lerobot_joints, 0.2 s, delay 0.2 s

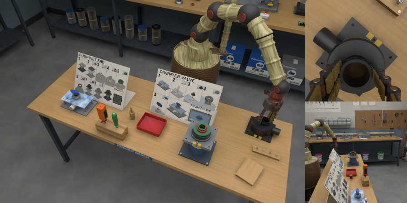R joints -36 29 31 77 0 42 21, 550 379 91, 0 0 -100, 25 -97 0, 55. Torso joints 248. Base. Camera 1516 -243 1259, -69 -4 -72, -4 100 -2
{"j1.pos": -36.1, "j2.pos": 29.5, "j3.pos": 31.1, "j4.pos": 76.6, "j5.pos": 0.0, "j6.pos": 42.5, "j7.pos": 21.4, "grip.pos": 42, "t1.pos": 248.0, "forward.pos": 0.0, "left.pos": 0.0, "turn_left.pos": 0.0}

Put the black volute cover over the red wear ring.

{"j1.pos": -35.7, "j2.pos": 26.3, "j3.pos": 29.9, "j4.pos": 77.8, "j5.pos": 0.0, "j6.pos": 45.7, "j7.pos": 21.0, "grip.pos": 33, "t1.pos": 248.0, "forward.pos": 0.0, "left.pos": 0.0, "turn_left.pos": 0.0}
